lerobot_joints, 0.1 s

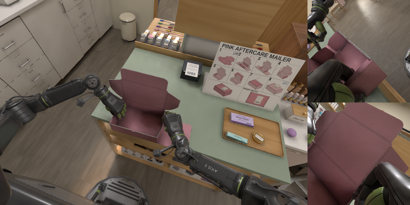R joints 83 59 -123 118 -44 -36 124, 491 -142 931, 52 33 -78, 66 42 62, 0, tips 21 44 80, 18 45 124, 6 43 75, -10 40 66, -22 39 60. L joints 51 35 -58 90 91 -76 -59, 445 97 883, 0 -1 -100, 20 98 -1, 4, tips 16 -40 124, 21 -61 125, 5 -58 125, -12 -54 121, -27 -58 109. Torso joints 455. Base. Camera 146 -167 1580, 54 13 -83, 32 -95 5
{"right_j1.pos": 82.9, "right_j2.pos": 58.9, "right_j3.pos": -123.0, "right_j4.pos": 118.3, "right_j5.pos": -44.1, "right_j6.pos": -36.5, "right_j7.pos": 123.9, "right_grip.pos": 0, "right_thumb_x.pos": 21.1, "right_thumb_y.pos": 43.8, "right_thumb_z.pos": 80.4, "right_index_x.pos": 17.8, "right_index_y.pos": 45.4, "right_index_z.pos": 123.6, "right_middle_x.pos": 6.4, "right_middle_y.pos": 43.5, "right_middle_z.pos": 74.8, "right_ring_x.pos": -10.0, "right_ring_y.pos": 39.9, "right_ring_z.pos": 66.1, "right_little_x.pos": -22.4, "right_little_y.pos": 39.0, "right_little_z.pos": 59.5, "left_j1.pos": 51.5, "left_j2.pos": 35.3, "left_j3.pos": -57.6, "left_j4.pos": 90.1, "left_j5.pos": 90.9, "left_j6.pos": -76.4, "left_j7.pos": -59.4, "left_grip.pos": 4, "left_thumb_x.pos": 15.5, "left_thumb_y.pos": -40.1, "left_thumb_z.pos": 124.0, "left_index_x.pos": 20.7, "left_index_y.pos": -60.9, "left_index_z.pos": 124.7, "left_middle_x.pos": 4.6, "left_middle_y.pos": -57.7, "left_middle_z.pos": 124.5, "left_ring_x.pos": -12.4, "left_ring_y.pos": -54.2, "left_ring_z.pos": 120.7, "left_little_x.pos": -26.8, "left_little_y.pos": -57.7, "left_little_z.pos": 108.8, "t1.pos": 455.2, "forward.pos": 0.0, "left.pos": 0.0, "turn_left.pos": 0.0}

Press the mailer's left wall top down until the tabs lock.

{"right_j1.pos": 83.0, "right_j2.pos": 58.9, "right_j3.pos": -123.0, "right_j4.pos": 118.3, "right_j5.pos": -43.9, "right_j6.pos": -36.5, "right_j7.pos": 123.9, "right_grip.pos": 0, "right_thumb_x.pos": 21.2, "right_thumb_y.pos": 44.3, "right_thumb_z.pos": 80.6, "right_index_x.pos": 17.6, "right_index_y.pos": 47.6, "right_index_z.pos": 123.8, "right_middle_x.pos": 6.4, "right_middle_y.pos": 43.9, "right_middle_z.pos": 74.7, "right_ring_x.pos": -10.0, "right_ring_y.pos": 39.8, "right_ring_z.pos": 65.9, "right_little_x.pos": -22.4, "right_little_y.pos": 39.0, "right_little_z.pos": 59.5, "left_j1.pos": 51.3, "left_j2.pos": 35.2, "left_j3.pos": -57.8, "left_j4.pos": 89.8, "left_j5.pos": 90.7, "left_j6.pos": -76.2, "left_j7.pos": -59.7, "left_grip.pos": 0, "left_thumb_x.pos": 13.9, "left_thumb_y.pos": -57.0, "left_thumb_z.pos": 117.0, "left_index_x.pos": 20.7, "left_index_y.pos": -50.9, "left_index_z.pos": 121.4, "left_middle_x.pos": 4.1, "left_middle_y.pos": -53.9, "left_middle_z.pos": 122.8, "left_ring_x.pos": -12.2, "left_ring_y.pos": -53.7, "left_ring_z.pos": 121.1, "left_little_x.pos": -26.8, "left_little_y.pos": -57.7, "left_little_z.pos": 108.8, "t1.pos": 455.1, "forward.pos": 0.0, "left.pos": -0.1, "turn_left.pos": 0.0}
